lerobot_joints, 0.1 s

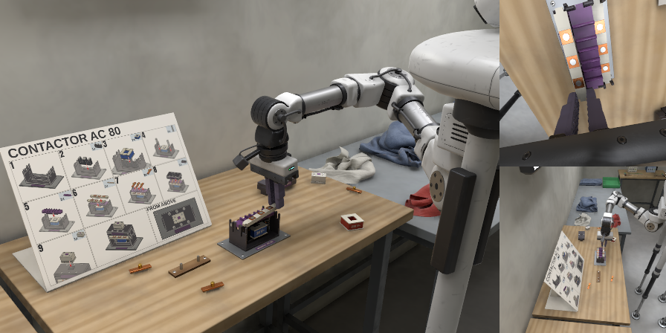R joints 23 108 -85 121 -73 94 -7, 561 227 957, 4 -14 -99, 97 26 0, 13. Torso joints 602. Base. Camera -334 789 1465, 82 -44 -37, -47 -88 2
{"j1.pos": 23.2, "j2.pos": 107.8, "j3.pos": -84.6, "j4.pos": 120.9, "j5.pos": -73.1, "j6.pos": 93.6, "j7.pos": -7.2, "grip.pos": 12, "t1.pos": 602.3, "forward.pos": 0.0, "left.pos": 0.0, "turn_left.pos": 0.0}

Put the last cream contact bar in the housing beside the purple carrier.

{"j1.pos": 23.2, "j2.pos": 107.4, "j3.pos": -85.3, "j4.pos": 121.2, "j5.pos": -73.8, "j6.pos": 93.2, "j7.pos": -7.1, "grip.pos": 7, "t1.pos": 602.3, "forward.pos": -0.1, "left.pos": 0.0, "turn_left.pos": 0.0}
